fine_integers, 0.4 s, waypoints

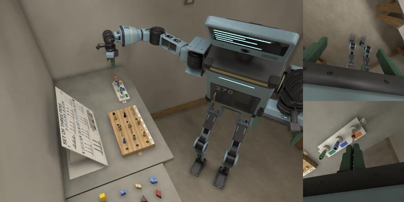R 172 -793 178, 0 0 -100, -85 -53 0, 4. L 484 193 412, 0 0 -100, 0 -100 0, 110. Base. Camera 1069 91 988, -61 -40 -68, -53 85 -2
17176,-79294,17807,-27498,15178,39,391,48363,19348,41161,31386,10,-30,11000,0,0,0

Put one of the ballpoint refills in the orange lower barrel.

17202,-79354,12810,-27450,15198,109,0,48299,19337,41253,31410,27,6,11000,-1,-59,1
